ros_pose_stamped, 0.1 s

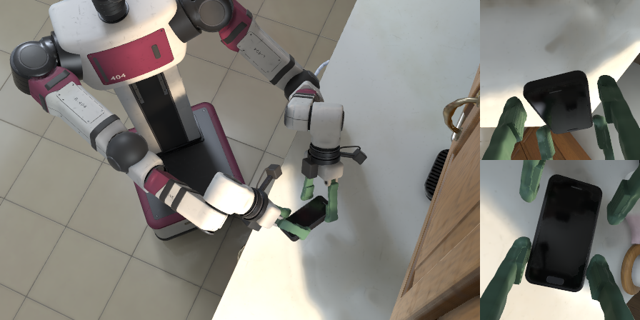R 583 203 99, 31 56 -77, 84 22 50, 63. L 566 274 97, 54 -29 -79, 84 23 49, 80. Camera 921 54 1355, -38 7 -92, 35 93 -8
right_pose: {position: {x: 0.5828, y: 0.2033, z: 0.0989}, orientation: {x: -0.522, y: -0.782, z: -0.339, w: 0.031}}
right_gripper: {position: 0.0630}
left_pose: {position: {x: 0.5657, y: 0.2739, z: 0.0969}, orientation: {x: 0.618, y: 0.717, z: 0.072, w: 0.315}}
left_gripper: {position: 0.0800}

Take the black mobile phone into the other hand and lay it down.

right_pose: {position: {x: 0.5827, y: 0.2031, z: 0.0994}, orientation: {x: -0.522, y: -0.782, z: -0.340, w: 0.031}}
right_gripper: {position: 0.0536}
left_pose: {position: {x: 0.5648, y: 0.2743, z: 0.0977}, orientation: {x: 0.618, y: 0.717, z: 0.072, w: 0.315}}
left_gripper: {position: 0.0400}
